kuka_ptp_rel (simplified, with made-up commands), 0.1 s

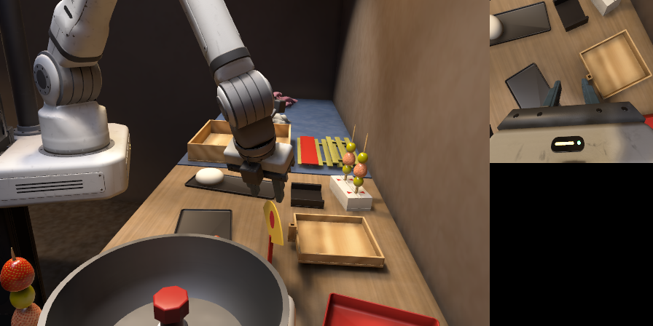R joints 52 35 113 41 46 47, 436 -301 115, 32 37 -87, 76 -65 0, 40. Torso joints 546. Camera 222 -904 411, 25 90 -35, 97 -26 3

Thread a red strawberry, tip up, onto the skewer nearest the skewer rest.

PTP_REL {A1 2.59, A2 0.95, A3 -0.07, A4 -1.31, A5 1.42, A6 -3.36}
